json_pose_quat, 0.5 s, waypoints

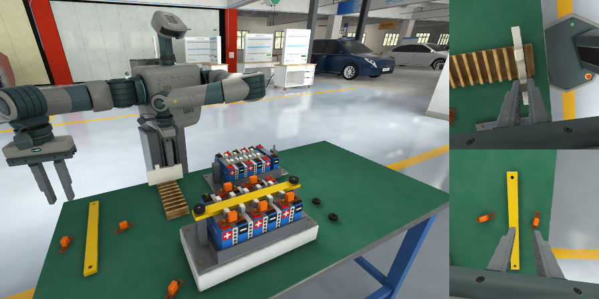R 397 -543 177, 0 0 -100, -38 -92 0, 32. L 292 -167 105, 0 0 -100, -96 27 0, 12. Base. Camera 1059 -518 538, -69 59 -42, 65 76 -2
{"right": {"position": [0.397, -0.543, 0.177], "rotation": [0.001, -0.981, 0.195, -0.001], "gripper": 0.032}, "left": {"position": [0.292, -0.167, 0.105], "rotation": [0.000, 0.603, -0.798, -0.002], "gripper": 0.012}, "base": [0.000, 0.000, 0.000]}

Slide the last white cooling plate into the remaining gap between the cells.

{"left": {"position": [0.325, -0.097, 0.191], "rotation": [-0.001, 0.709, -0.705, -0.002], "gripper": 0.000}}
